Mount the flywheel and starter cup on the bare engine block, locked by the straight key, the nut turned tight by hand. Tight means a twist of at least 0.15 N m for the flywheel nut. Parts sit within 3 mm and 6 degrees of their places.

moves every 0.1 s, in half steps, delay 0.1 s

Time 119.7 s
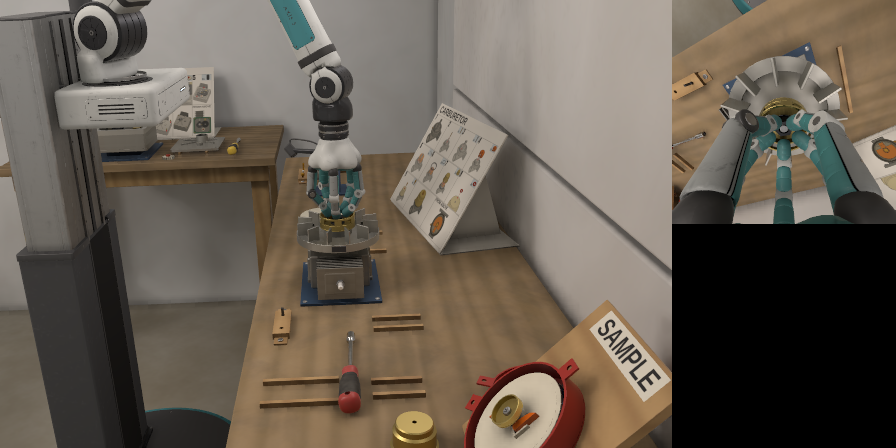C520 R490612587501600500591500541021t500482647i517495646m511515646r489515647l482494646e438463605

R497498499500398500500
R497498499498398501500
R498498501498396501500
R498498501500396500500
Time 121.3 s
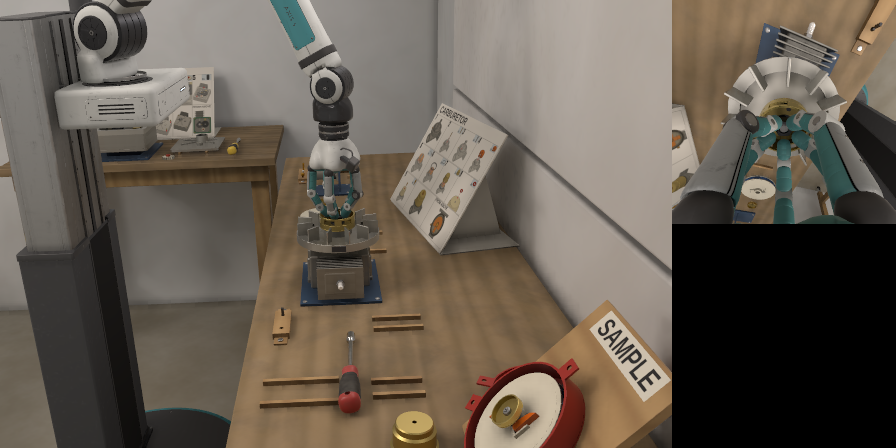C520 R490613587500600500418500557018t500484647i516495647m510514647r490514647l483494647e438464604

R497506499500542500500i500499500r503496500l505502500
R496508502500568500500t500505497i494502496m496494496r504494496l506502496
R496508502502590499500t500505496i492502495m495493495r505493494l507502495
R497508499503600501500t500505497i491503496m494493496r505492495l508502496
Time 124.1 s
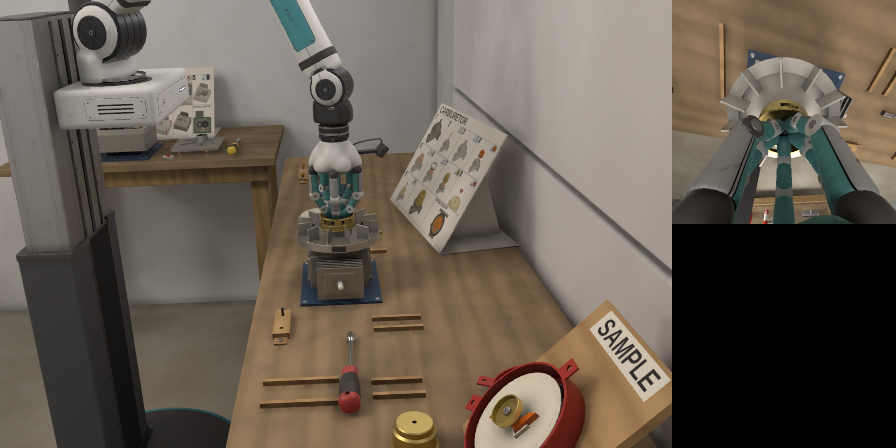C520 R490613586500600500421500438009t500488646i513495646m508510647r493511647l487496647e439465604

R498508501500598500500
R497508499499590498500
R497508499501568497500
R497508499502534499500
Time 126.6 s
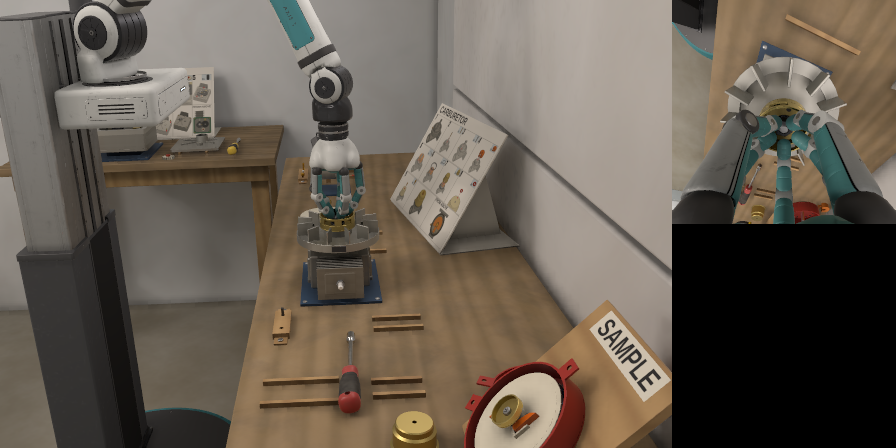C520 R490613587501600500596499474020t500482647i517494646m510515646r489515647l483495646e438464605

R499500498498398501500
R500498500498396501500
R498498501500396500500
R497498499500396500500
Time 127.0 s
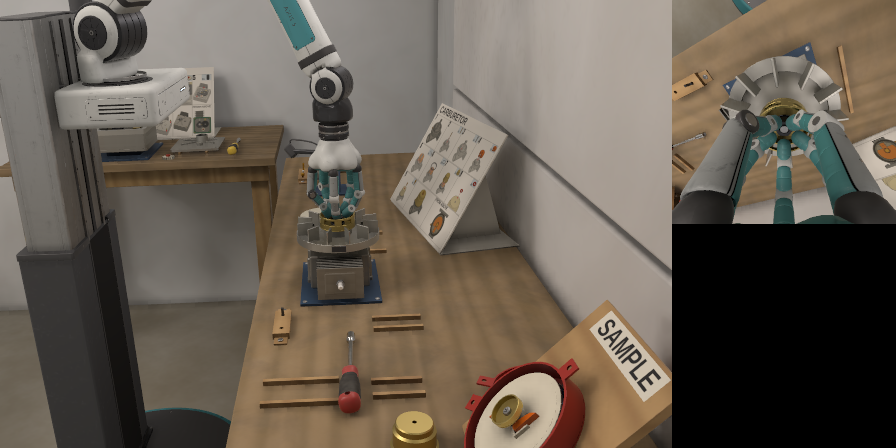C520 R490613587500600500591500541020t500482647i517494646m510515646r489515647l483495646e438464605

R497498499500398500500
R498498501500398500500
R498498501500396500500
R497498499500396500500
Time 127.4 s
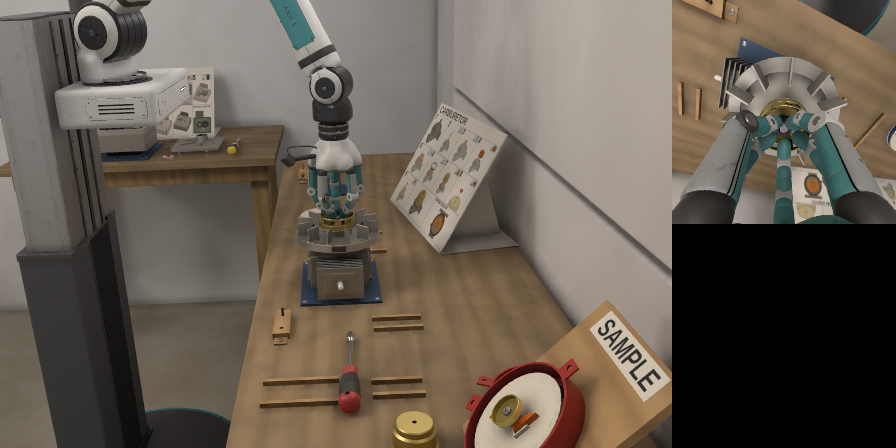C520 R490613587500600500536500593020t500482647i517494646m510515646r489515647l483495646e438464605

R497500499500398500500
R497500499498398501500
R498498501497396499500
R498498501500402500500
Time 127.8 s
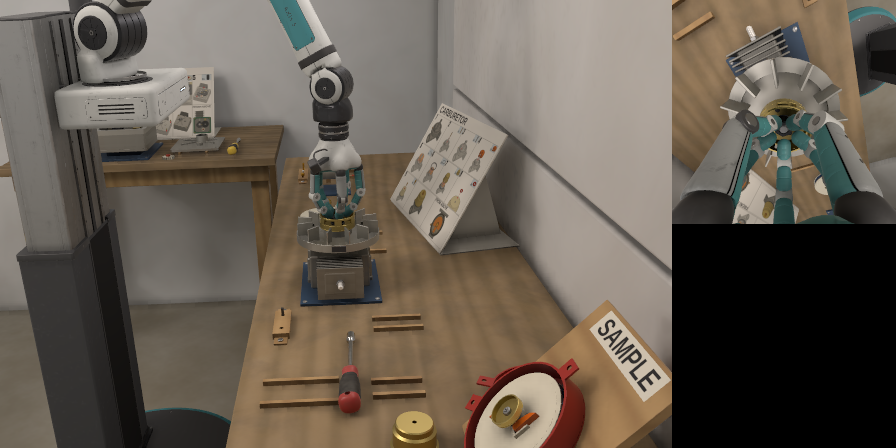C520 R490613586500600499450501587020t500482647i517494646m510515646r489515647l483495646e438464605

R497498499500414500500
R497498499500442500500
R498498501500474500500
hold
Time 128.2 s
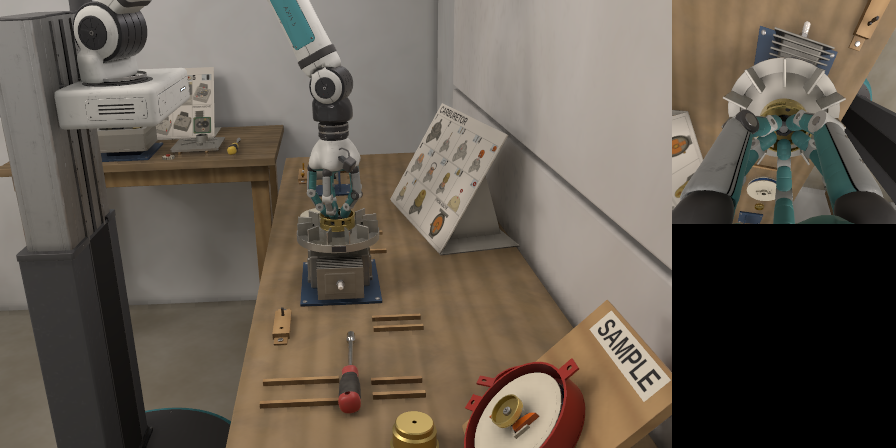C520 R490613586500600500418500557020t500482647i517494646m510515646r489515647l483495646e438464605

hold
R497500499t500501500r501499500
R497504499t500504500i497501500m498497500r503496500l503501500
R497510499500504500500t500506500i495501500m497496500r503495500l504501500
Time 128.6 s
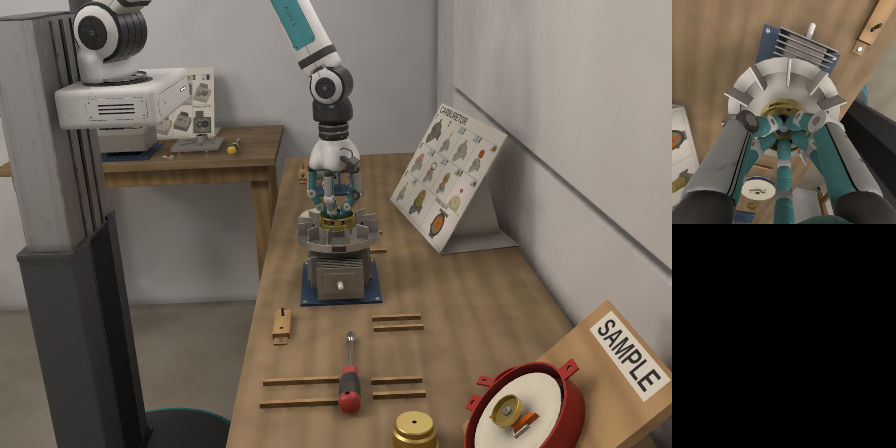C520 R490613587500600500418500557016t500484647i516495647m510514647r491513647l484495647e438464605

R499510498500520500500r503495499l504501500
R498506501500542500500t500501500i499500500m500499500r501498499l501500500
R498508501502568499500t500505496i492503495m495493495r506492494l507502495
R497508499502590499500
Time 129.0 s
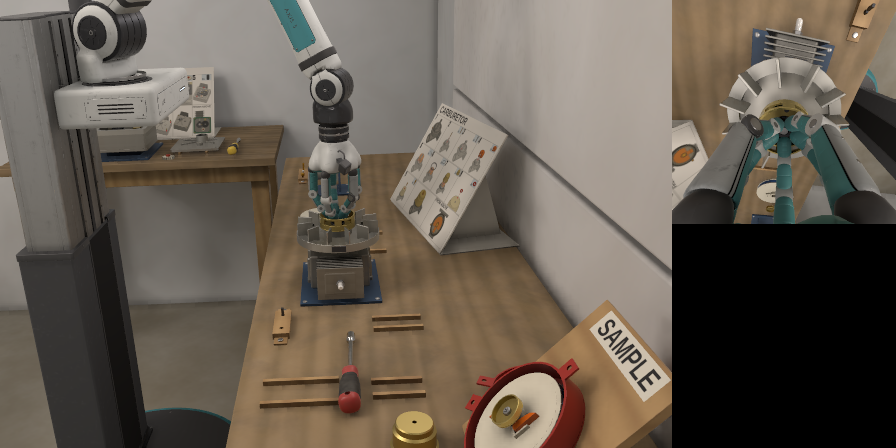C520 R490614587500600500438500579012t500487647i515495647m510512647r492511647l487496646e439465604

R497506499500600500500t500506497r505492496l507502497
R497506499500602500500t500505498i492504496m494493496r506491496l507502497
R497506499500604500500t500506497i490504495m494492495r507491494l509503496
R497508499500604500500t500507496i489505494m493491494r507490493l509503495
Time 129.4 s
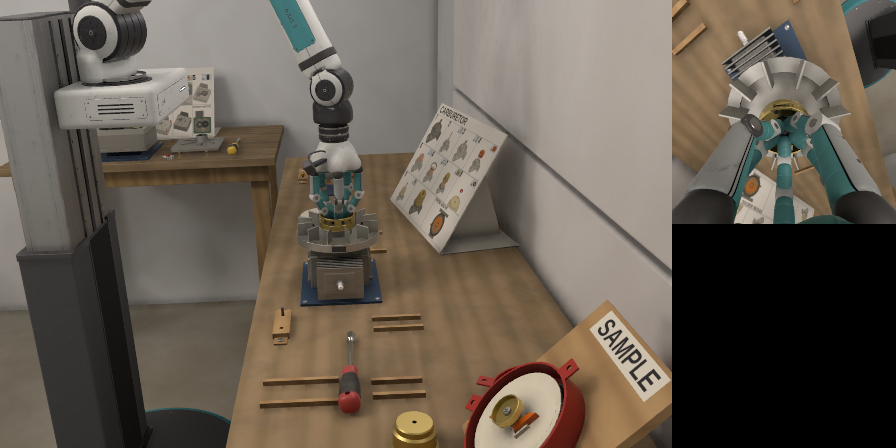C520 R490614586500600500510500600010t500488646i513494646m509511646r493511647l488496646e439465604

R497508499500602500500t500508496i488505493m492490493r507489492l511503494
R497508499500602500500t500509495i487506492m491489492r508488492l512504493
R497508499500602500500i486506491r509487490l513504492
R497508499502602499500t500510494i484507490m490487491r510486490l514504491
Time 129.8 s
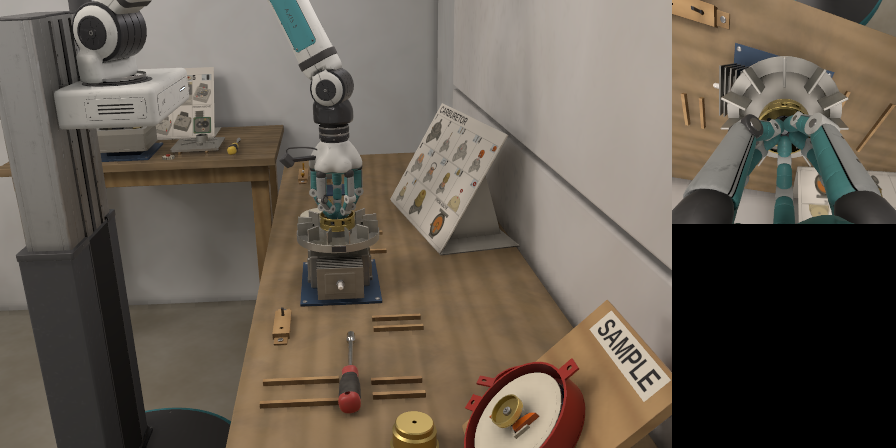C520 R490614586500600500582500557010t500488646i513494646m509511646r493511646l488496646e439465604

R496508500502604499500t500511494m489487490r510485489l515505491
R496508502500604500500t500512493i482507489m488486489r511484488l516505490
R498508501500602500500i481508488m488485488r512483487l517505489
R498508501500602500500t500514492i480508487m487484487r512482486l518506488
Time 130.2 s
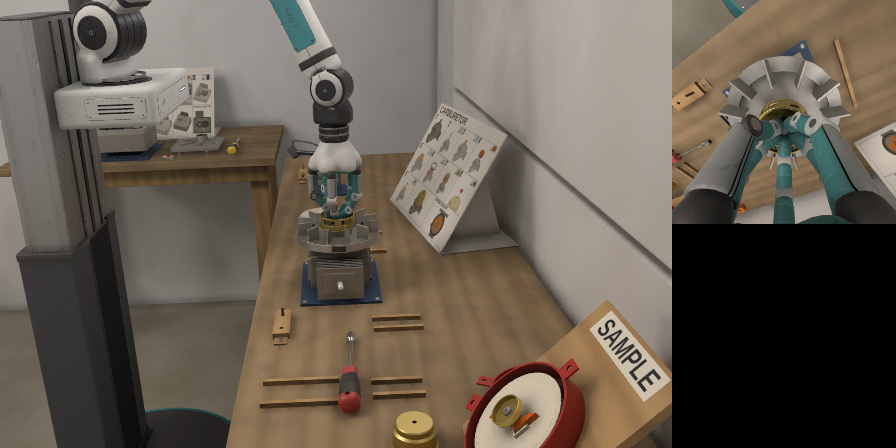C520 R490614586500600500599500484009t500488646i513494646m509511646r493511646l488496646e439465604

R497508499502602499500t500514491i479508486m487483486r513481485l519506487
R497508499502602499500t500515491i478508485m486482485r514480484l521507486
R498508501500602500500t500516490i477509484m486481484r515480483l522507485
R498508501500604500500t500517489i476509483m485480483r515479482l522507484
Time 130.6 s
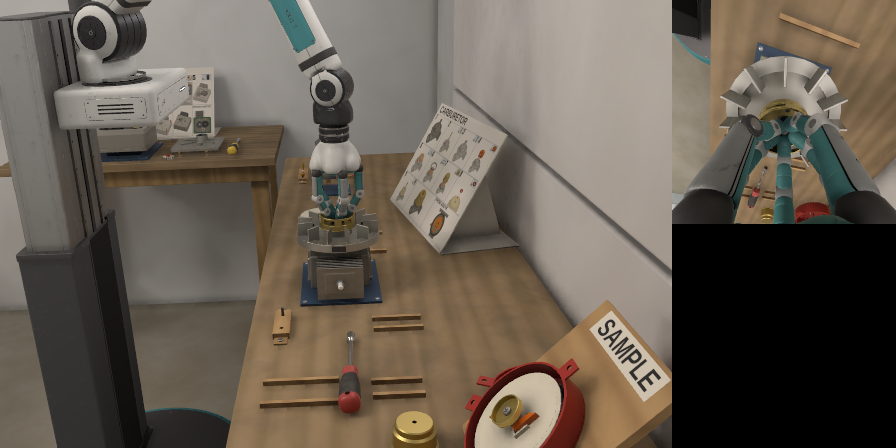C520 R490614586500600500560500420009t500488646i513494646m508511646r493511647l488496646e439465604

R498508501499604498500i475509482m484479482r516478481l524508483
R498508501499602498500
R498508501502602499500
R498508501502602499500
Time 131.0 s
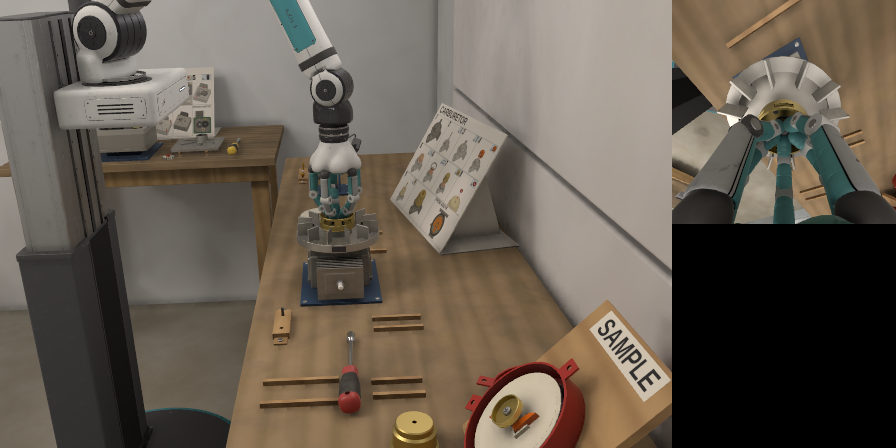C520 R490614586500600500496500400009t500488646i513494646m508511646r493511647l488496646e439465604

R498508501499602498500
R498508501499602498500
R498508501502602499500
R498508501502604499500
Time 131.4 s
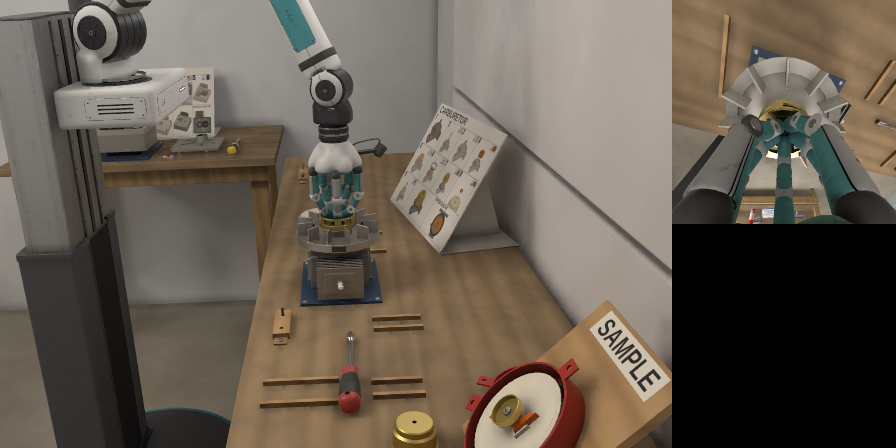C520 R490614586500600500428500431009t500488646i513494646m509511646r493511647l488496646e439465604

R498508501500604500500
R498508501500598500500
R498508501499588498500
R498508501499568498500
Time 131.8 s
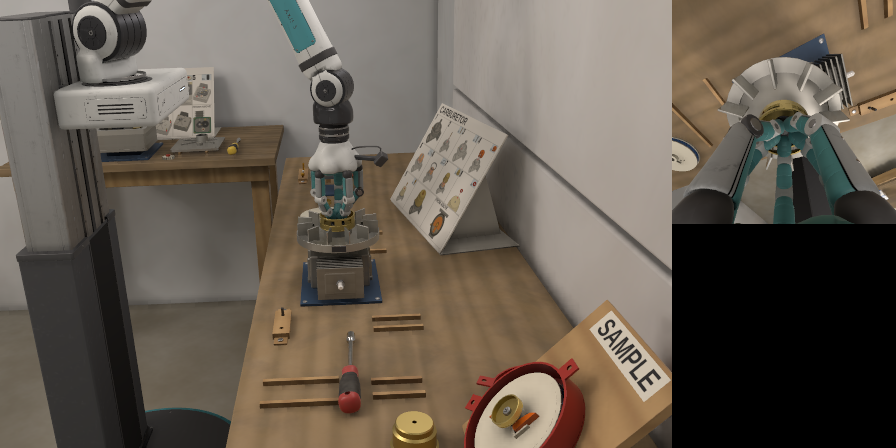C520 R490614586500600499400500502009t500488646i513494646m509511646r493511646l488496646e439465604

R498508501500534500500
R498508501500510500500m484480482l523507483
hold
hold
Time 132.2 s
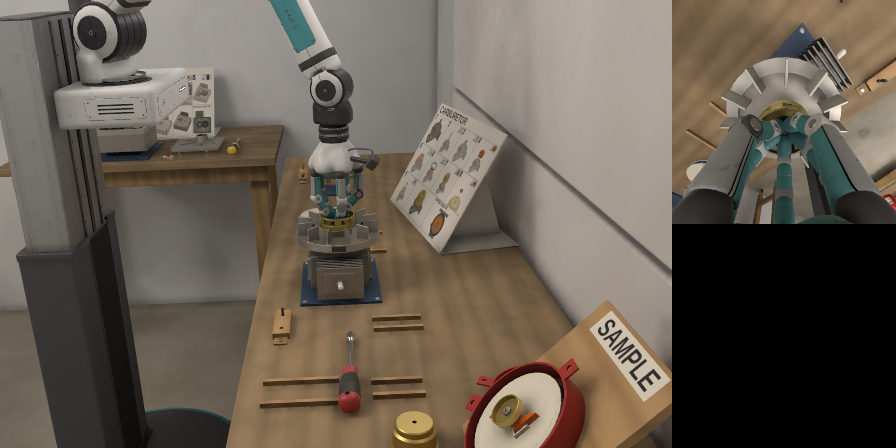C520 R490614586500600500401500511009t500488646i513494646m509511646r493511646l488496646e439465604

R497500499t500516490i477509484m485481484r514480483l521507485
R497494499500494500500t500508495i486506491m491489491r508488491l512504492
R498492501500466500500t500498499i498502498m499499498r500499498l501500499
R498490501500436500500t500494501i504500500m502504500r497504500l495498501
R498490501499414498500t500493501i504500500r497505500l494498501
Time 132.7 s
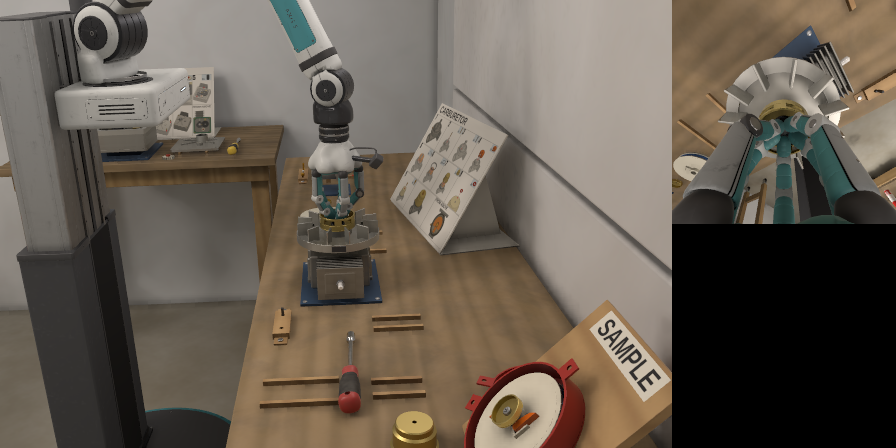C520 R490613586500600500401500486011t500487645i513495646m508511645r492511646l487496645e438464605

R498496501500402500500t500495501r497505501
R497500499500398500500r499502501l498500501
R499500498500398500500
R497498499500398500500
